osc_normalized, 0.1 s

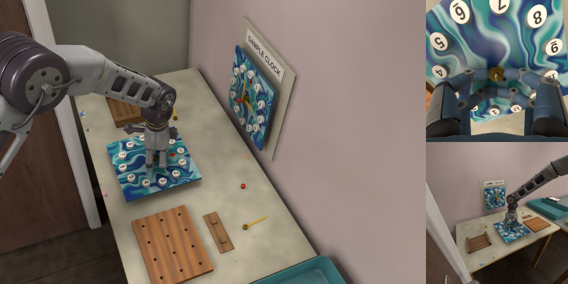R 842 311 833, 0 1 -100, 42 91 0, 20, tips 19 -19 131, 18 18 131, -18 6 129, -18 -6 130. Base. Camera 630 -412 1723, 32 60 -73, 91 -40 7

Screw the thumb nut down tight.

[-0.018, -0.022, 0.004, -0.006, -0.011, -0.362, 0.91, 0.000, 0.000, 0.000, 0.000, 0.000, 0.000, 0.000, 0.000, 0.000, 0.000, 0.000, 0.000, 0.000, 0.000, 0.000]
